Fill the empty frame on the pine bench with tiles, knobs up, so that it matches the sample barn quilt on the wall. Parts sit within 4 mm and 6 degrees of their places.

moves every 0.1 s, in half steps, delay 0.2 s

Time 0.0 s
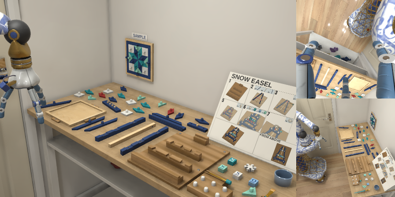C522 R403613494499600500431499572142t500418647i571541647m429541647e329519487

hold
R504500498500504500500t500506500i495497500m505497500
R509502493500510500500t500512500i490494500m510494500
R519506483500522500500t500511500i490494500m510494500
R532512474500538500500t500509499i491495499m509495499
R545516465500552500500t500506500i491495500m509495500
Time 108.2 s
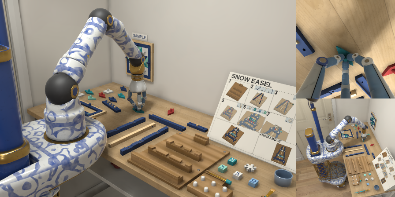C522 R485671636501600500595499470008t500488646i510506647m490506646e452555584

R484430497500494500500
R448432494500480500500
R408442492500466500500
R379458487498456502500
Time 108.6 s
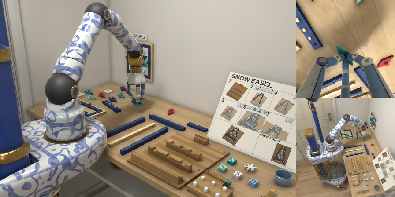C522 R483660636501600501596499473008t500488646i510506647m490506646e449550580

R367470485498450502500
R363482484498448500500
R361490484500448500500
R361498484500448502500
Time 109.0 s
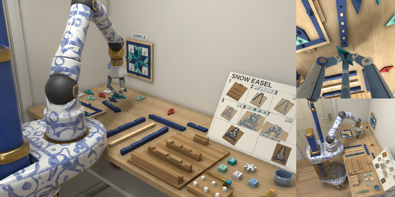C522 R454651632501600501600499510008t500488646i510506647m490506646e436537571

R361504484498448502500
R361510484498448502500
R363516484500450502500
R373526485500452502500
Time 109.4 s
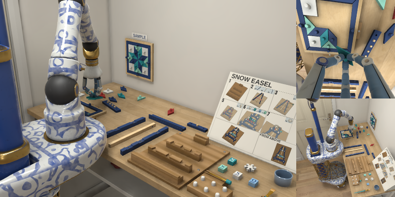C522 R425652629500600501589499546008t500488646i510506647m490506646e426534568

R385538486500456500500
R416548490500468500500
R446552494500482502500
R476544498500492502500
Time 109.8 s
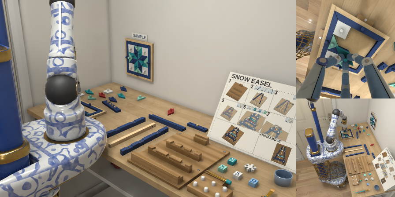C522 R402659626500600501571499570008t500488646i510506647m490506646e418537572

R492530499
R500514498
hold
R502500500
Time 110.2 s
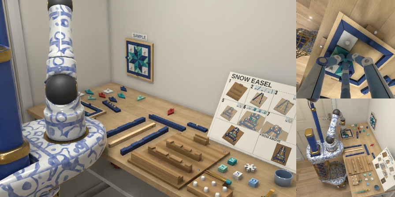C522 R399666625500600500568500573008t500488646i510506647m490506646e416541576

hold
hold
R502504502
R504508502502498502500
R502510502
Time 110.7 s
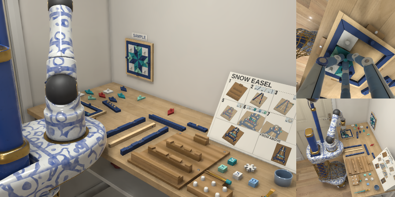C522 R399667625500600501568500573008t500488646i510506647m490506646e416541576

R502510500
R498510498
R498510498
R498510498
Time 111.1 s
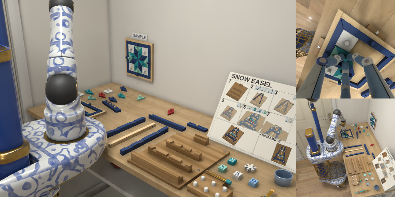C522 R400669626499600501568500573008t500488646i510506647m490506646e417542577

hold
hold
R500500498
hold
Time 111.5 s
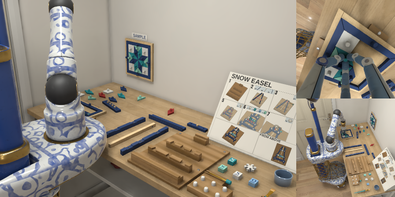C522 R399670625499600501568500573008t500488646i510506647m490505646e416543578

Rt500503499i495497498m505498498
R500502500t500501500i499500500m501500500
Rt500499500i501500500m499500500
Rt500498500i501501500m499501500
Rt500498500i502501500m498501500
Rt500497500i503502500m497502500
R500496500t500491500i508505500m492505500
R500486500t500487500i511507500m489507500
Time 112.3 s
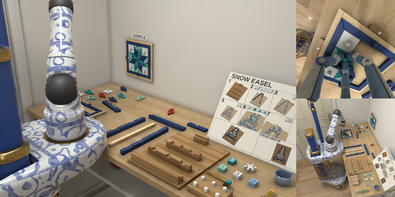C522 R399670625499600501568500573011t500486646i512507647m489506646e416543578

R506468498t500491500i508505500m492505500
R520448495t500498500i503502500m496502500
R543434491
R573434483500498500500i499499500m501500500
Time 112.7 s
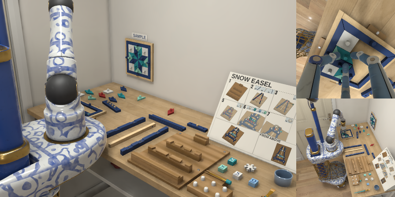C522 R400667625499600501568500573033t500475646i521512647m480512646e417541576

R600440477
R614450474498496498500
R614458474
R608468475498496500500
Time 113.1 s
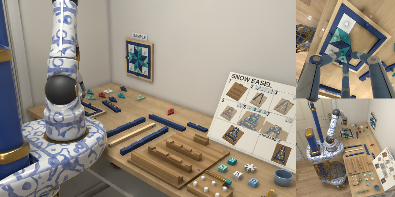C522 R416653622498600502567499574032t500476646i521512647m479512646e427531563

R598474477
R581480482
R561486486498498498500
R541492493
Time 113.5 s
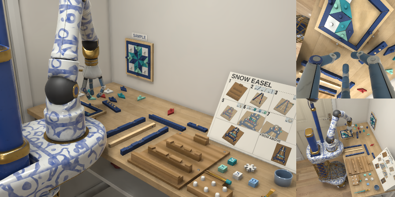C522 R438646617498600502565500576032t500476646i521512647m480512646e434528556

R522496496
R510498497
hold
hold
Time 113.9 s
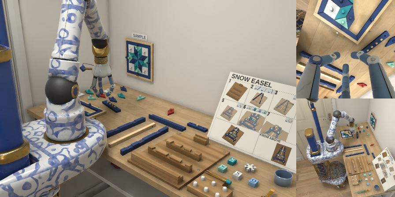C522 R445645615498600501564500576032t500476646i521512647m480512646e436528555

hold
R500496500
R500488500e504488498
R500478500e506476500
R500476500e504474502
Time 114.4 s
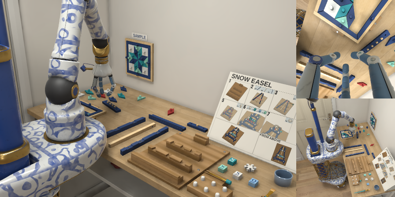C522 R445644615499600501565500576032t500476646i521512647m480512646e436527555

hold
hold
hold
R500498500
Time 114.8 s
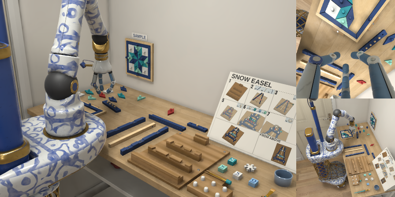C522 R445641615499600501565500576032t500476646i521512647m480512646e437524555

hold
hold
B500504500
B500511500
B500520500
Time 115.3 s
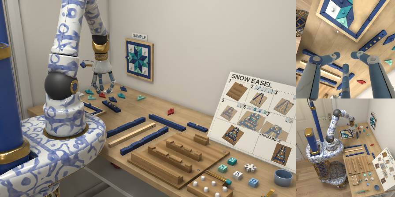C522 R445640615499600501565500576032t500476646i521512647m480512646e436524555

B501527500
B501534500
B501541500
B500546500
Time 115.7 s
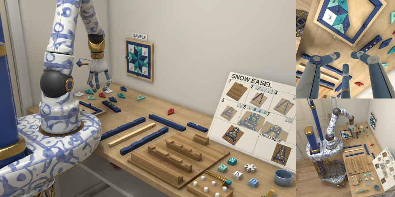C522 R439640622499600501565500576032t500476646i521512647m480512646e431523560

B500548501
B501549501
B501550500
B501548500
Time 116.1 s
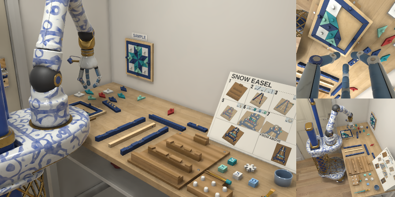C522 R423640637499600501564500576032t500476646i521512647m480512646e415524576

B501544500
B501539500
B500533500
B500526500
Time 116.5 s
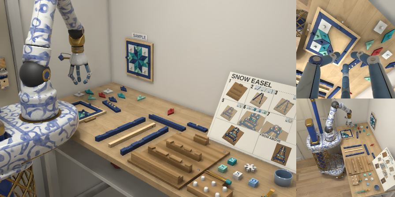C522 R410640650499600501564500576032t500476646i521512647m480512646e402524589

B500517500
B500508500
hold
hold
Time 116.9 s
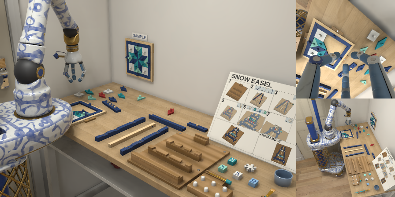C522 R404640655499600501564500576032t500476646i521512647m480512646e396524595

hold
R505506510
R514514523500498500500
R529528544500496500500
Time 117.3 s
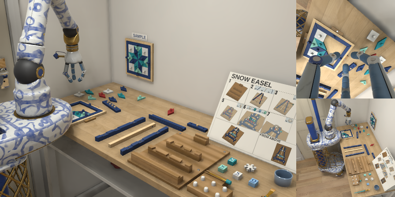C522 R405641656499600501564500576032t500476646i521512647m480512646e396524595

R540542561500494498500
R547556573500494498500
R547566575500494498500
R540566561500496498500
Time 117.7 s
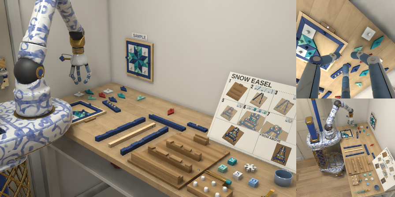C522 R412649668499600500562501579032t500476646i521512647m480512646e402532608

R529558542
R514542523502498498500
R507528511
R502514502
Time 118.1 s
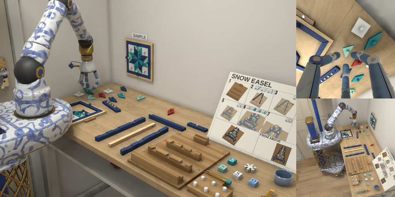C522 R418661677500600499560501580032t500476646i521512647m480512646e406543619

hold
R500500500
hold
R500502500t500502500i498499500m501499500
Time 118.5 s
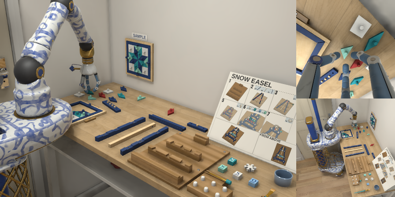C522 R419663678500600500560500580032t500476646i521512647m480512646e407544620

R500514500t500504500i496498500m503498500
R500528500i496498500
R500534500t500504501i496498500m503498501
R500534500t500504501i496498500m503498501
R500524500t500505500i496497500m504498500
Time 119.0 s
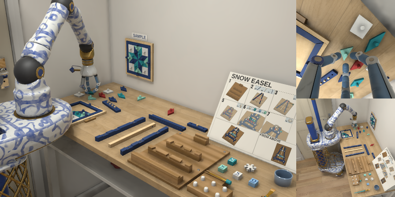C522 R418667678500600500560500580025t500480646i517510647m482511646e407547622

R500514500t500506500i496497500m505497500
R500506500t500506500i495497500m505497500
Rt500505500i495498500m504497500
Rt500506500i495498500m505497500
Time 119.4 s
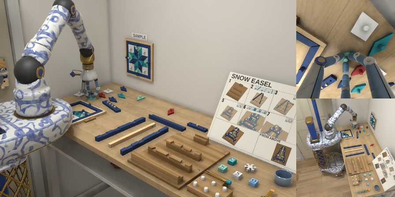C522 R418671678500600500560500580013t500486647i513507647m486508647e408549623

Rt500503498i497498498m504498498
Rt500506496i493496495m508495495
Rt500507496i491495494m509494494
Rm508495495
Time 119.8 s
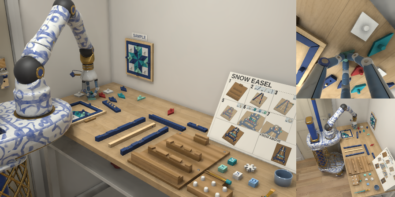C522 R418671678500600500560500580009t500489647i511506647m488507647e408549623

Rt500506497
hold
hold
R500486500
R500468500
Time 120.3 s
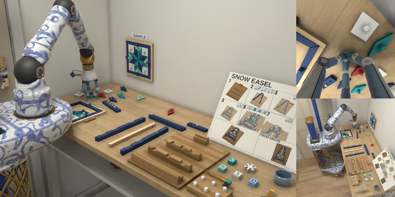C522 R418671678500600500560500580008t500489647i510506646m489507647e408549623

R498446494500496500500
R493432485500486500500
R482438469500466500500
R471454454498448500500
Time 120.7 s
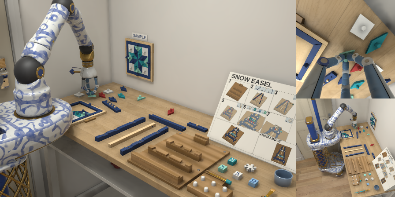C522 R418664677500600500558500582008t500489646i510506646m489507646e406543618

R466472443498436500500
R462482439498430502500
R460490437498428502500
R462496437498430500500
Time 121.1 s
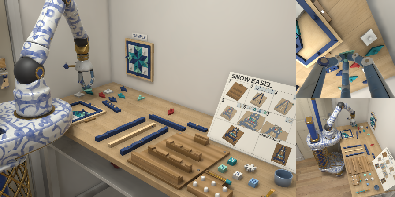C522 R412655667500600501523499597008t500489646i510506646m489507646e406534608

R462502437498430500500
R462508437498430500500
R464514439498432500500
R466520443498438500500
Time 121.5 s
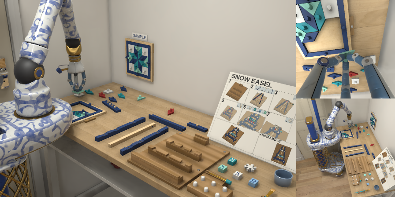C522 R404654654500600500472500596008t500489646i510506646m489507646e405529601

R471526454500448502500
R476530464500460502500
R486528477498474500500
R491524489498488500500
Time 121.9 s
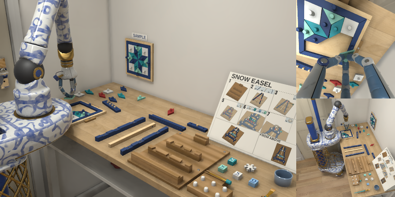C522 R398659643500600500435500576008t500489646i510506646m489507646e405528600

R498514496500496500500
hold
hold
hold
